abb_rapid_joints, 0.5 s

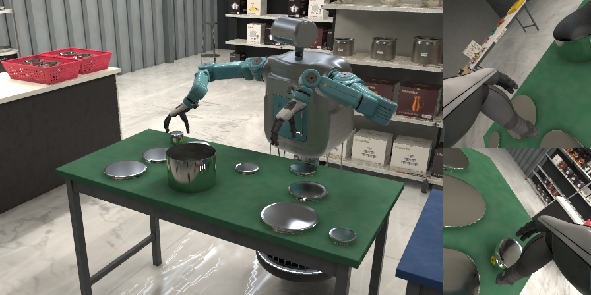R joints 68 75 -69 122 41 -90 98, 472 -417 64, 0 0 -100, 64 -77 0, 87, tips 15 -4 125, 21 97 126, 4 97 125. L joints 90 63 -58 115 67 -87 46, 534 300 230, 0 0 -100, -100 0 0, 87, tips 15 4 125, 21 -98 126, 4 -98 125. Torso joints 236. Base. Camera 1753 1317 803, -63 -69 -36, -74 67 -1
T_ROB_R: MoveAbsJ [68.2,75.3,-68.6,122.3,40.7,-89.9,97.6], vmax, fine, tool0;
T_ROB_R: g_MoveTo 86.8;
T_ROB_R: Set_thumb [15.4,-4.5,124.6];
T_ROB_R: Set_index [21.4,97.5,125.6];
T_ROB_R: Set_middle [3.6,97.2,125.3];
T_ROB_L: MoveAbsJ [89.7,62.9,-57.9,115.0,66.5,-87.5,46.3], vmax, fine, tool0;
T_ROB_L: g_MoveTo 86.8;
T_ROB_L: Set_thumb [15.1,4.0,124.6];
T_ROB_L: Set_index [21.2,-98.0,125.7];
T_ROB_L: Set_middle [4.1,-97.7,125.4];
Set_torso [235.7];
Set_base [0.0,0.0,0.0];

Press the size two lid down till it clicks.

T_ROB_R: MoveAbsJ [62.6,73.8,-71.3,130.7,34.9,-94.0,107.4], vmax, fine, tool0;
T_ROB_R: g_MoveTo 87.3;
T_ROB_R: Set_thumb [15.5,-4.5,124.5];
T_ROB_R: Set_index [21.4,97.6,125.5];
T_ROB_R: Set_middle [3.7,97.5,125.3];
T_ROB_L: MoveAbsJ [89.9,62.3,-58.1,114.6,66.3,-87.7,46.4], vmax, fine, tool0;
T_ROB_L: g_MoveTo 87.1;
T_ROB_L: Set_index [21.2,-97.9,125.9];
T_ROB_L: Set_middle [4.1,-97.5,125.4];
Set_base [-0.2,0.0,0.0];
